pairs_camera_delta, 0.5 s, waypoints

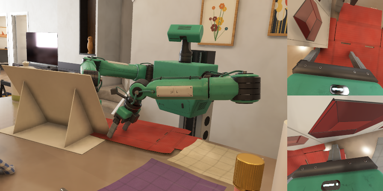R -251 132 1044, -11 99 10, -89 -14 44, 0. L -105 146 984, -45 81 37, 47 -14 87, 100. Base. Camera 1286, 6 -98 -20

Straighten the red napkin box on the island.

R: position x=+3 y=-1 z=+7 rotation rx=+0.3 ry=+0.0 rz=-0.2 grip=+1 | L: position x=+12 y=-34 z=+32 rotation rx=+0.9 ry=+0.6 rz=+0.9 grip=-1 | base forward=+0 left=+0 turn_left=+0.0
